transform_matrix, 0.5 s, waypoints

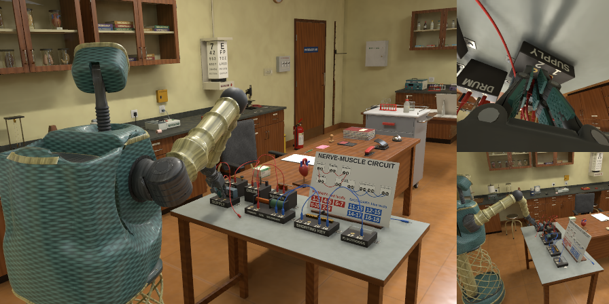R 895 12 78, 60 -3 -80, 5 100 0, 11. Base. Camera -937 -928 817, 87 43 -24, 43 -90 -4
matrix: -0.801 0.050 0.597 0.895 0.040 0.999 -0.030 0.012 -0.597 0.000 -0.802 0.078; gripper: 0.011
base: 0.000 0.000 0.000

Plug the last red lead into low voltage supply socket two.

matrix: -0.801 0.050 0.597 0.895 0.040 0.999 -0.030 0.012 -0.597 0.000 -0.802 0.064; gripper: 0.000
